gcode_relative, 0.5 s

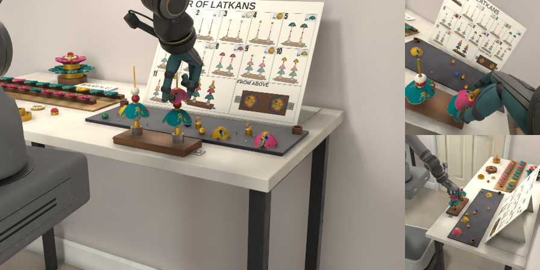R 457 -119 111, -1 26 -96, 94 -34 -10, 35, tips 12 5 105, 12 68 106, 5 37 60. Camera -422 -512 344, 89 35 -31, 36 -93 0

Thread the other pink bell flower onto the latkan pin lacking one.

G91 G1 X-0.3 Y0.2 Z7.9 A0.0 B0.0 C0.0 S40.1
M100 (thumb) -0.2 0.7 0.1
M100 (index) 0.0 4.8 0.0
M100 (middle) 0.0 0.0 2.2
